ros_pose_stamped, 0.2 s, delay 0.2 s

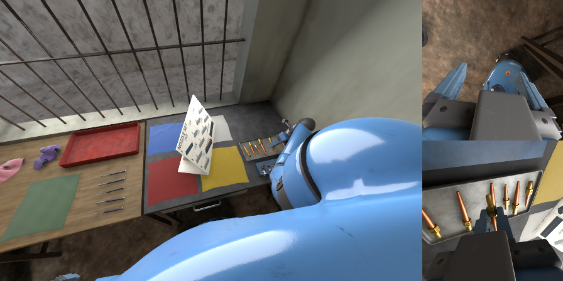R 388 -593 926, 25 33 -91, 1 94 35, 17. L 180 550 883, 0 0 -100, 71 -71 0, 94. Base. Head -25 54. Camera 97 -30 1661, 53 -24 -81, -41 -91 0
right_pose: {position: {x: 0.3879, y: -0.5927, z: 0.9263}, orientation: {x: 0.028, y: 0.977, z: 0.173, w: 0.122}}
right_gripper: {position: 0.0171}
left_pose: {position: {x: 0.1797, y: 0.5498, z: 0.8828}, orientation: {x: 0.924, y: 0.382, z: -0.002, w: 0.000}}
left_gripper: {position: 0.0940}
base: {forward: 0.0000, left: 0.0000, turn_left: 0.000}
head: {pan: -0.428, tilt: 0.947}

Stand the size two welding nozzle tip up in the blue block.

right_pose: {position: {x: 0.3788, y: -0.5832, z: 0.9425}, orientation: {x: 0.000, y: 0.945, z: 0.204, w: 0.257}}
right_gripper: {position: 0.0000}
left_pose: {position: {x: 0.1795, y: 0.5500, z: 0.8827}, orientation: {x: 0.924, y: 0.382, z: -0.002, w: 0.000}}
base: {forward: 0.0000, left: 0.0001, turn_left: 0.000}
